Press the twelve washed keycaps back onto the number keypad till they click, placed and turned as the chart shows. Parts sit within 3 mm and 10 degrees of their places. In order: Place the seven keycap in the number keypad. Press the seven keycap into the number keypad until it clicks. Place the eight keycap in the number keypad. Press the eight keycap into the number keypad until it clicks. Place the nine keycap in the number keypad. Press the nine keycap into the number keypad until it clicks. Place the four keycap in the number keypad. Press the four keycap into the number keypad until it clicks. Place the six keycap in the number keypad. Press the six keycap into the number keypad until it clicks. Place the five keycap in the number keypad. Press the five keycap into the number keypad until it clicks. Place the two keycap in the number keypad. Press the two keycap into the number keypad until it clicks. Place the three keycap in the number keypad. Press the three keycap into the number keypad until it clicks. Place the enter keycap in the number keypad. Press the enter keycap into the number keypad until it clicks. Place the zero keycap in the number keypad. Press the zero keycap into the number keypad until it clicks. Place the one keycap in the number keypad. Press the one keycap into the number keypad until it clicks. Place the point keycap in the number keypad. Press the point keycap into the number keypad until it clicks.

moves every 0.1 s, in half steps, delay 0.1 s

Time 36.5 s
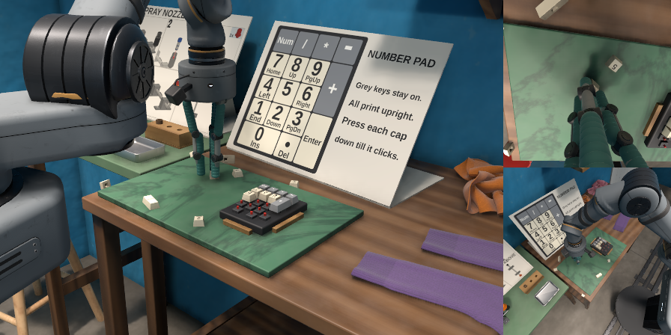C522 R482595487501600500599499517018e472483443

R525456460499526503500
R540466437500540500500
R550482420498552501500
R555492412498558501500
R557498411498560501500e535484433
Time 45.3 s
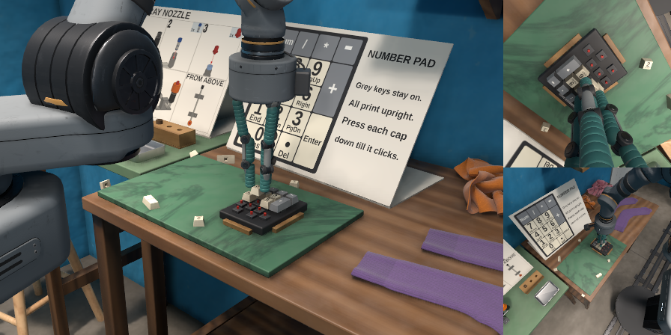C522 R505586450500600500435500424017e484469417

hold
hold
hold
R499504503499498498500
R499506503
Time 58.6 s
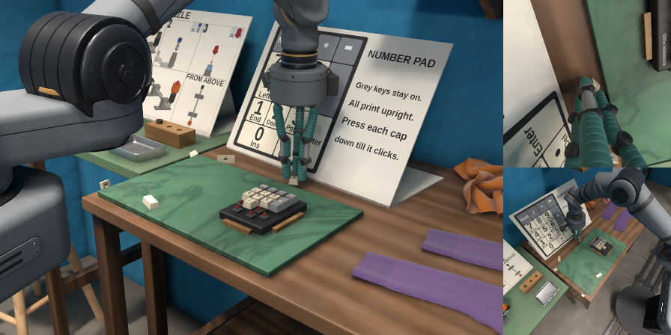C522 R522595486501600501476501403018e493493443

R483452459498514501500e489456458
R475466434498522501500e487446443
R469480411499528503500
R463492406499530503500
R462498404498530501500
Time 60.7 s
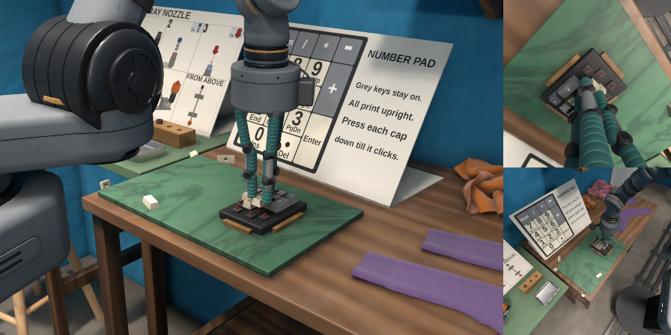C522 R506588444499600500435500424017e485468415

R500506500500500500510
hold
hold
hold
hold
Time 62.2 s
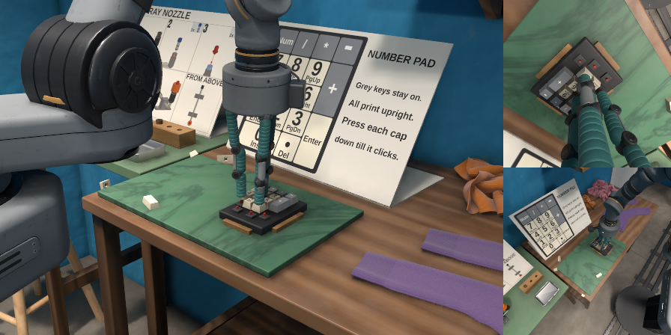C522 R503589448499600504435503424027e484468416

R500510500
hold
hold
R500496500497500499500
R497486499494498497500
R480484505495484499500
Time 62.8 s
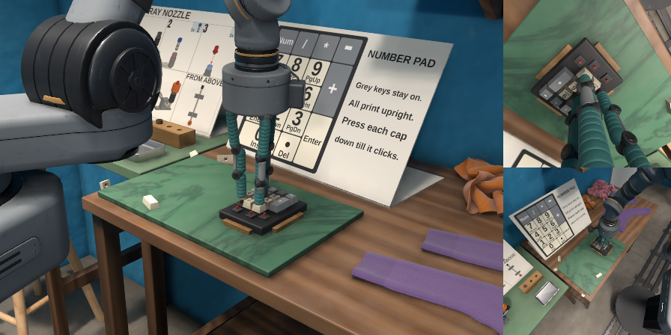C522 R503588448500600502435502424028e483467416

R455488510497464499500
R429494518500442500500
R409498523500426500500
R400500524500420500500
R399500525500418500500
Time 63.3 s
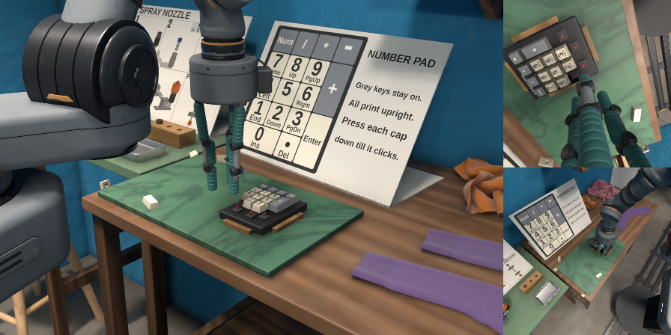C522 R488586451501600500471501404027e474465418

R400500524499418503500
R402502523499422503500
R421508519499438503500
R445514513499456503500
R472510507501476502500
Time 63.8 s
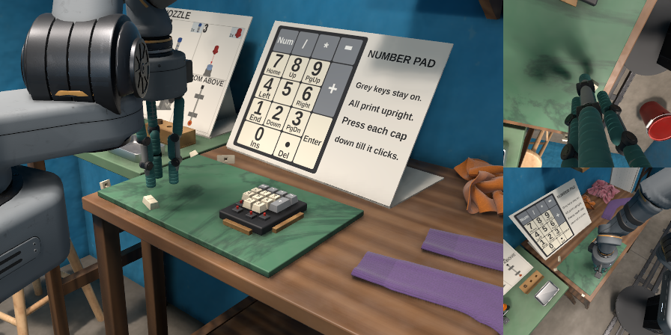C522 R462587457501600500542500409027e460464424

R492502502501492502500
hold
R500500500
R500504500
R498514504
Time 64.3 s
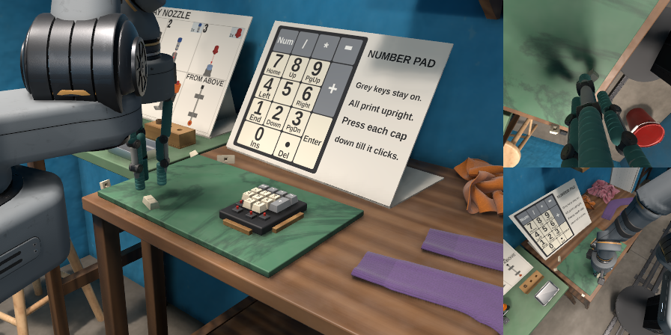C522 R459588458500600501552501414028e458465426

R497524506e500518521
R497526506498500501500e502520520
R498524501
R500518500
R500510500500500500486
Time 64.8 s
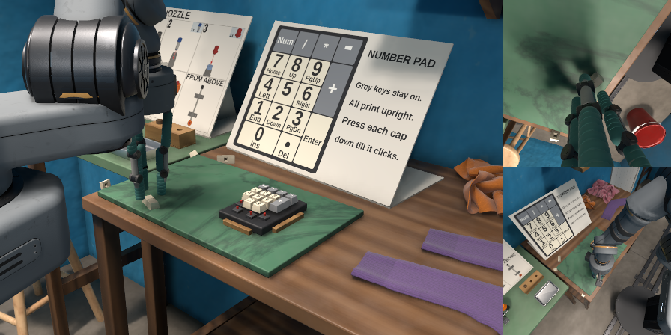C522 R458594459499600500552500414028e459469430

R500506500
hold
hold
hold
hold
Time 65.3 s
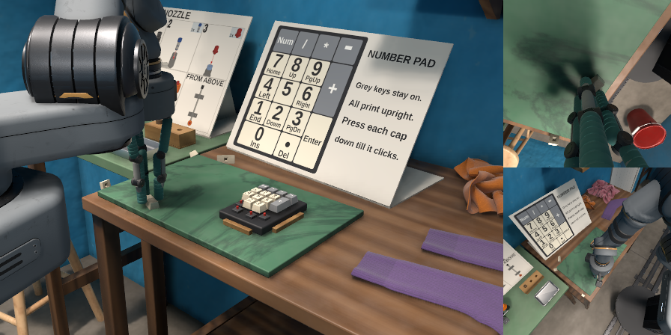C522 R458595459499600500551500414018e459470432

R500488500500500500495
R504474500500504500500
R524462490502518499500
R549456481502536499500
R580466467500558500500
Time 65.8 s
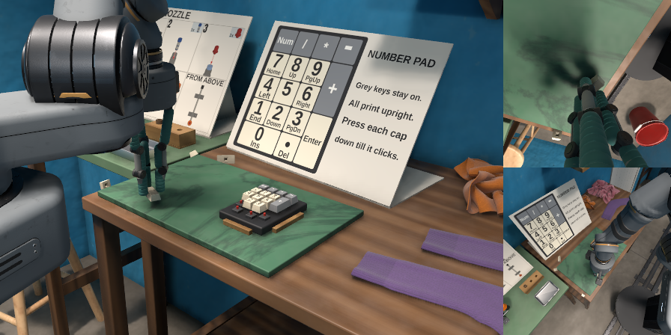C522 R460590458500600501546501411018e460467427

R603482458498574501500
R614494454497582499500
R614500454499582498500
R613502455499582498500
R611502456499580498500
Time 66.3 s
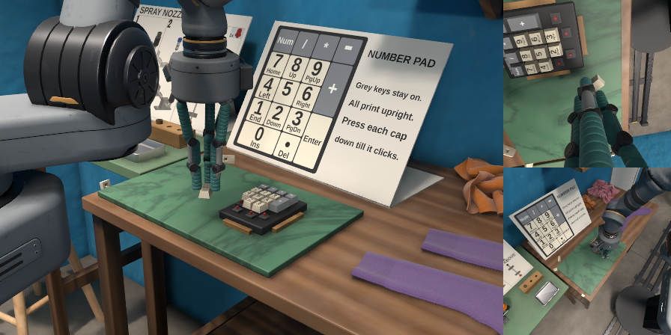C522 R487585448499600500481500402018e474464415

R590506464498564497500
R564508474498546497500
R534506487500524496500
R511502498501506497500
R501500502
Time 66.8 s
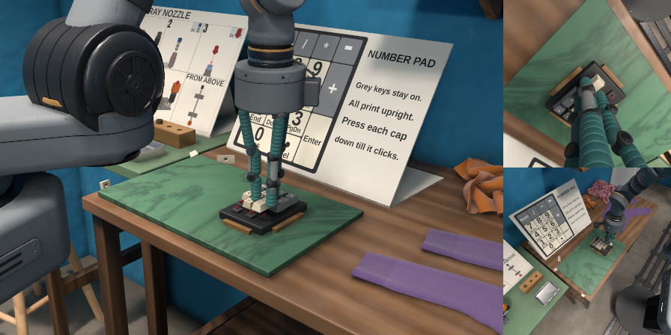C522 R508587439500600500434500425018e485467411

hold
hold
hold
R498502501
R498504501500498500500
R498508501
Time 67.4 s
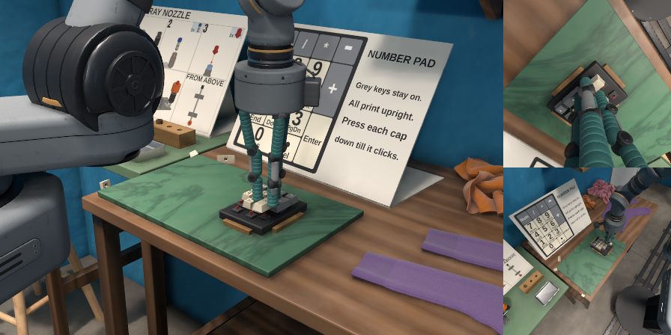C522 R508587439501600500434501425018e485467411

R500510500
R500510500
R500508500
R500504500500498500510
R500500500500498500509
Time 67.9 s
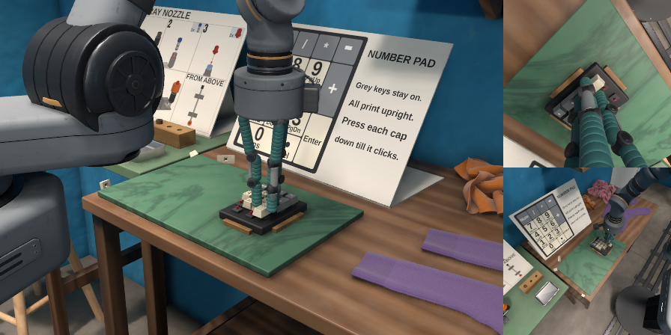C522 R508589439500600500435500424018e486468412

hold
hold
hold
hold
R498496501
R496494505501500502500
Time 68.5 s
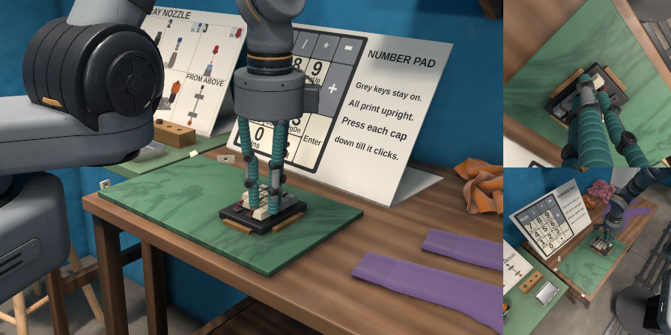C522 R508589439500600500436500424027e486468412

R487496514504500502500
R483498519506500503500
R486504513506500503500
R495510503
R500510500
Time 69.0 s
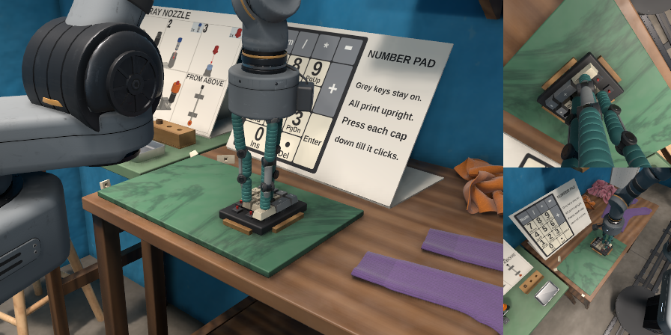C522 R505589442499600504435502424027e485467412

R498510501
hold
hold
hold
hold
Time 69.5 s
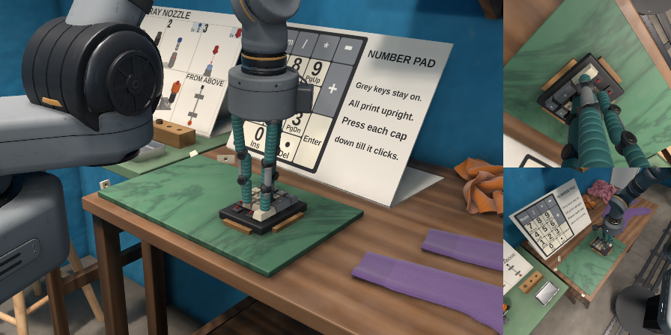C522 R505589442499600504436502424027e485467413

R500496500496500500500
R499486503492500498527
R497484518495496499500
R491488536500490500500
R487496561500482500500
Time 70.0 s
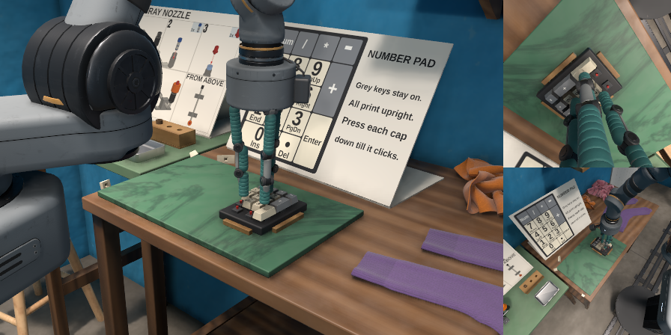C522 R504587445500600500437500422036e484467414

R482500585500476500500
R477502599500472500500
R476500602500470500500
R478500601502472499500
R476500602502472499500
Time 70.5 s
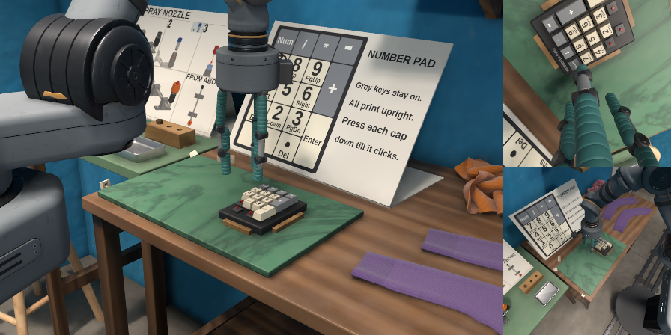C522 R499586469499600499458499409054e480472429

R477500604502470499500
R477500604502470499500
R477500604502470499500
R478502601502470499500
R478502596503472501500
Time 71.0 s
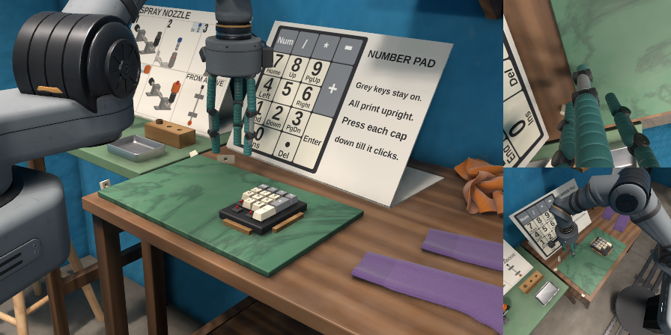C522 R492586497499600499485499401053e475483448

R480504588503476501500
R487516568503482498500
R491528544503488498500
R499520522
R502508508502498499500
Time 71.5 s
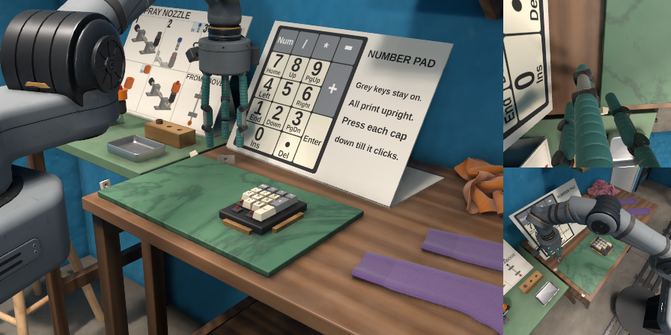C522 R488590515499600499503499400053e471498462

R501500502
hold
hold
hold
R501508509503500501500
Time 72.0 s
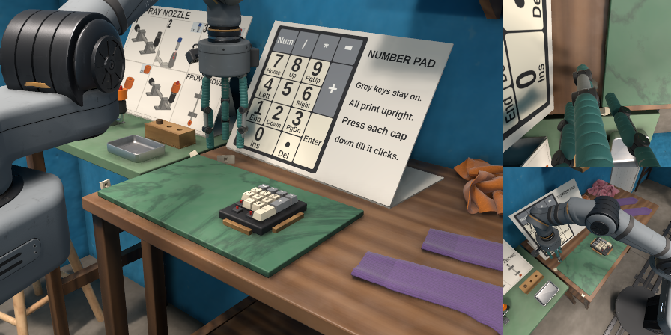C522 R488591516500600499503499400053e470499463

R499516519
R500520516
R500522507
R501514502
R501506502
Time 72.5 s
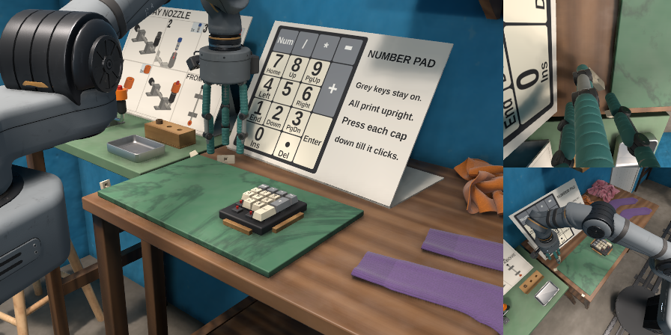C522 R488595519499600500503500400054e470504465

R500504500
R500506500500498500484
R500504500
R500504500
R500502500
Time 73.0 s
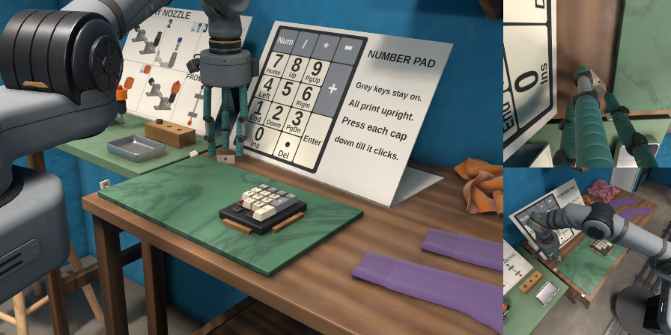C522 R488597519500600500504500400042e471505465

hold
hold
R500490500
R501476497499500498505
R497466483
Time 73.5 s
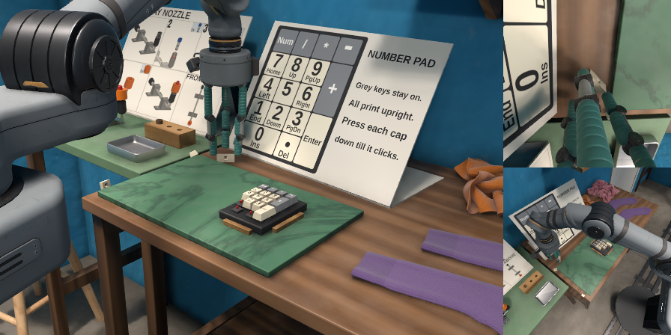C522 R488594519500600500504500400042e470503465

R493464465
R491476441e507440452
R487492426
R488504435
R489510453
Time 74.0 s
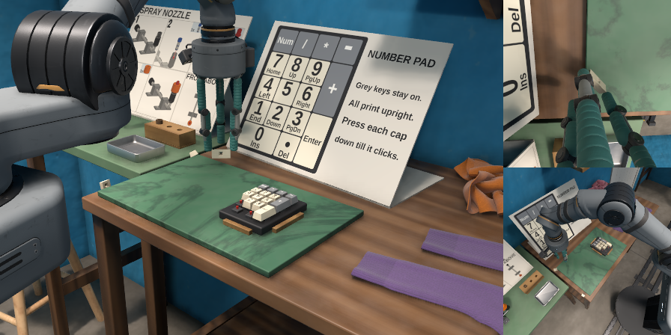C522 R486589505501600501504501400042e471490456

R495516475
R499518494
hold
hold
R500500500
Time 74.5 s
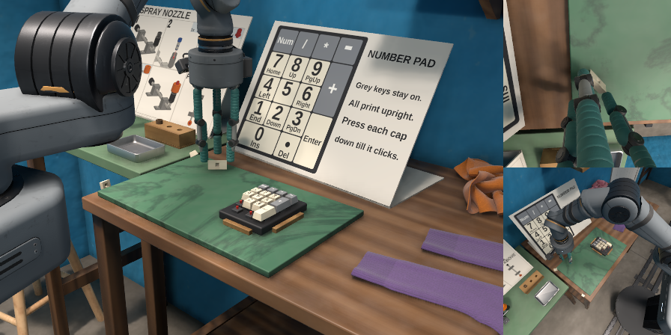C522 R485593501500600500504500400042e471488453

hold
hold
R502504499
R502506499
R500506500
R500504500500500500512
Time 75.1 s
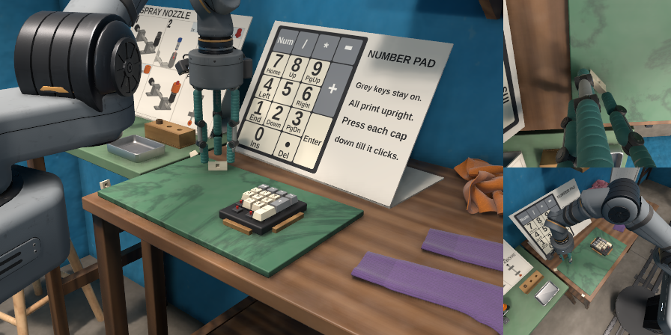C522 R485593501500600500504500400042e471488453

hold
R500500500
hold
hold
hold
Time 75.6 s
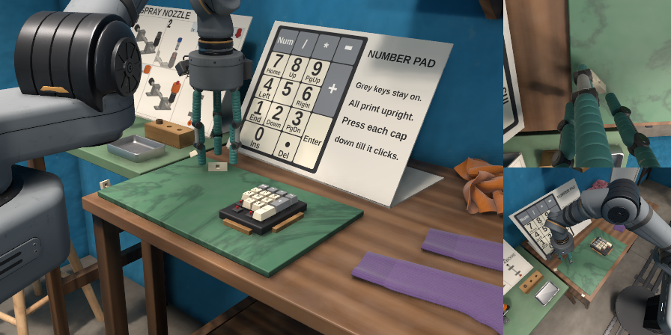C522 R485594501500600500504500400054e471489453

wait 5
R500508484500502500500
R501514469500504500500
R502512464
R500508465
R499504475
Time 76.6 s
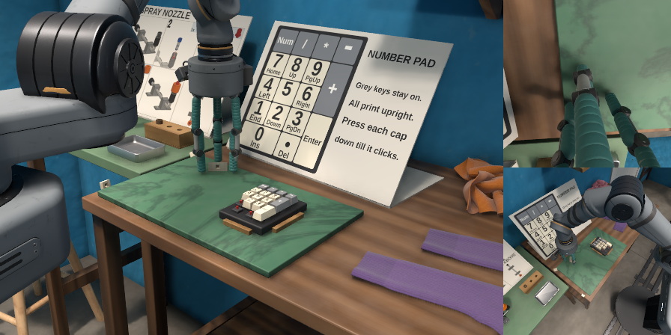C522 R485596496500600500503500400054e472487450

R500500484
R501494490
R500488488
R500486488
R500488488
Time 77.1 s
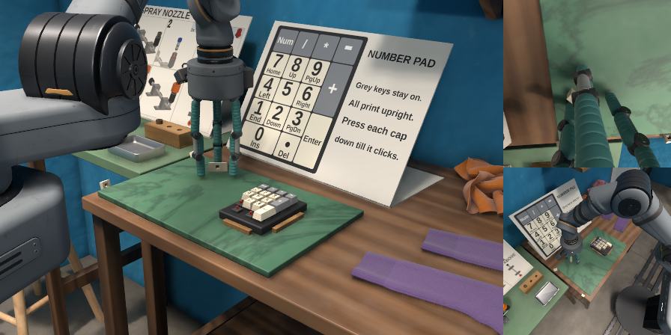C522 R485595491500600500503500400054e473484447

R500492488
R501496490
R500498488
R500496488
R500486493
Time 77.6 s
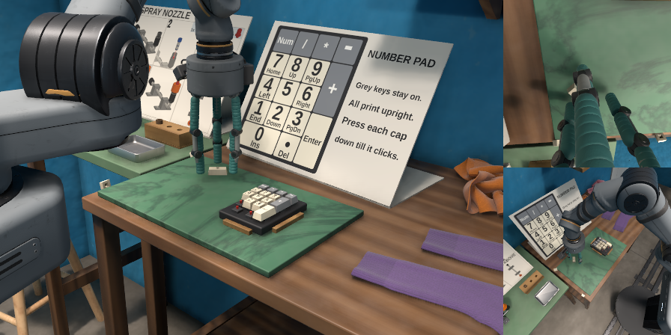C522 R485593487500600500503500400054e473481444

R498478501
R498478524
R498484545
R500494532
R500498512
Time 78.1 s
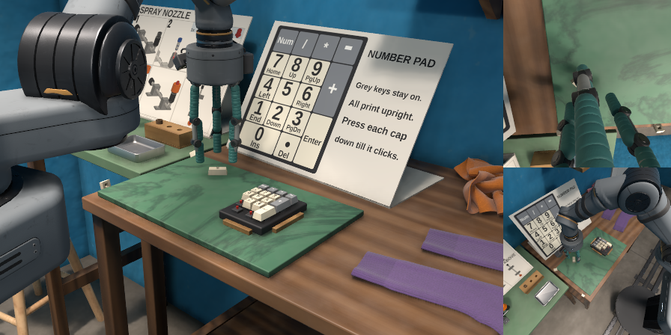C522 R485588491500600500503500400054e472481445

hold
hold
R499514510501500502495
R499526519
R500528516
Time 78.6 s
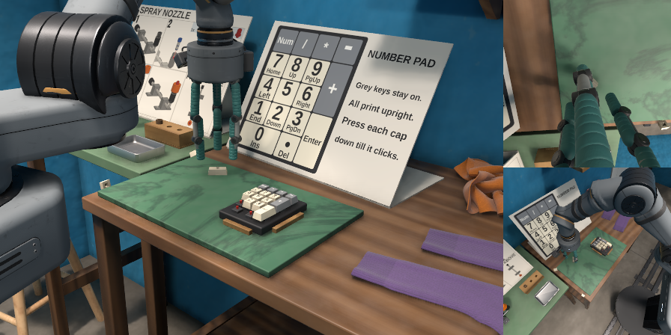C522 R485589494500600500503500400052e472482447

R500524507
R501516502502500499500
R503510501502500499487
hold
R500502500
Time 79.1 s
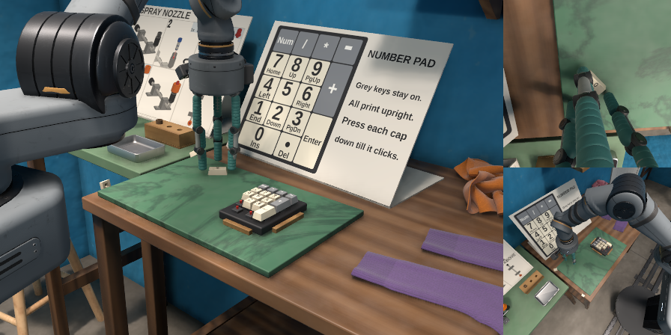C522 R485595496500600501503501400042e472486450

hold
hold
R500502500
R500502500500500500507
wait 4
R500488500
R499474498500498500500
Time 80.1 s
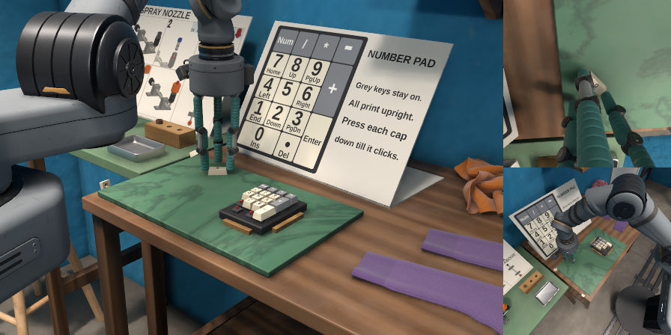C522 R485595496500600501503501400039e472486450

R502462487499484498500
R504458472499466498500
R508466454500442500500
R509482437498422501500
R510494427498410501500
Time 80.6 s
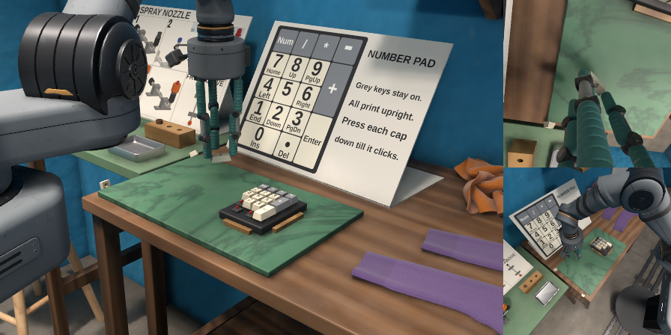C522 R486586488501600501536501407039e472479443

R512498426498406501500
R511500424498404501500
R510500422498404501500
R510500422497404499500
R511500424497404499500
